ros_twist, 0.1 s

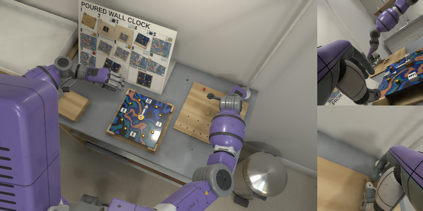R 672 -416 14, 6 -2 -100, 93 -36 6, 10, tips 18 29 106, 17 65 108, 7 43 74, -10 41 66. L 554 56 90, 7 -64 -77, -9 76 -64, 30, tips 15 -24 124, 21 -70 126, 4 -69 126, -12 -70 122. Base. Camera 152 -238 1033, 37 11 -92, 28 -96 0

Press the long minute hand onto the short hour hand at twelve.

right_twist: {linear: {x: 0.000, y: 0.000, z: -0.005}, angular: {x: 0.00, y: 0.00, z: 0.00}}
right_gripper: {position: 0.010}
right_thumb: {thumb_x: 0.000, thumb_y: 0.000, thumb_z: 0.000}
right_index: {index_x: 0.000, index_y: 0.000, index_z: 0.000}
right_middle: {middle_x: 0.000, middle_y: 0.000, middle_z: 0.000}
right_ring: {ring_x: 0.000, ring_y: 0.000, ring_z: 0.000}
left_twist: {linear: {x: 0.000, y: 0.000, z: 0.000}, angular: {x: 0.00, y: 0.00, z: 0.00}}
left_gripper: {position: 0.030}
left_thumb: {thumb_x: 0.000, thumb_y: 0.000, thumb_z: 0.000}
left_index: {index_x: 0.000, index_y: 0.000, index_z: 0.000}
left_middle: {middle_x: 0.000, middle_y: 0.000, middle_z: 0.000}
left_ring: {ring_x: 0.000, ring_y: 0.000, ring_z: 0.000}
cmd_vel: {linear: {x: 0.000, y: 0.000}, angular: {z: 0.00}}
